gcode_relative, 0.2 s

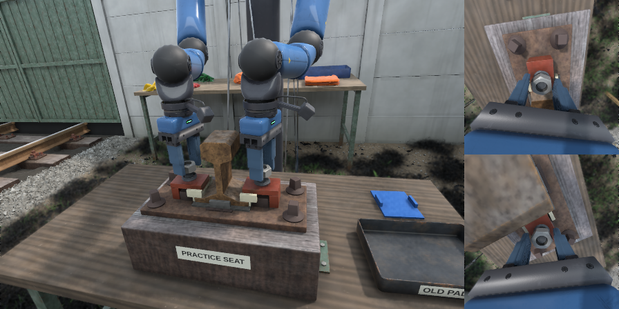R 576 -74 228, 0 0 -100, 96 -30 0, 47. L 573 102 226, 0 0 -100, 96 -29 0, 47. Base. Camera 1072 192 486, -87 -27 -40, -27 96 -7

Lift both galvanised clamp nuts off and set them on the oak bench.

T1 G91 G1 X0.5 Y0.0 Z-0.1 A0.0 B0.0 C-24.8 S46.5
T2 G91 G1 X0.5 Y0.1 Z0.6 A-0.1 B0.1 C-24.8 S46.5
